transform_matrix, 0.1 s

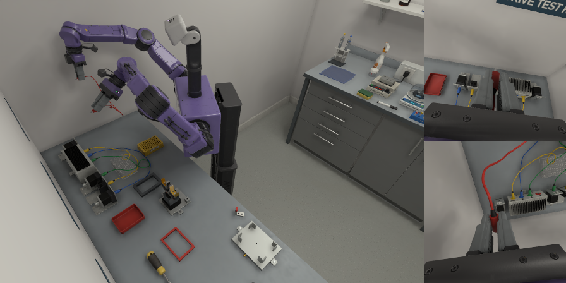R 581 -243 1266, 10 6 -99, -50 87 0, 14. L 473 39 1272, 70 40 -59, 50 -87 0, 13. Base. Camera 192 1000 1933, -16 -70 -69, -98 20 3
right matrix: -0.859 -0.501 0.102 0.581 -0.498 0.865 0.060 -0.243 -0.119 0.001 -0.993 1.266; gripper: 0.014
left matrix: 0.509 0.498 0.702 0.473 0.292 -0.867 0.403 0.039 0.810 -0.001 -0.587 1.272; gripper: 0.013
base: 0.000 0.000 0.000

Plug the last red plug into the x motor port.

right gripper: 0.000
left gripper: 0.000
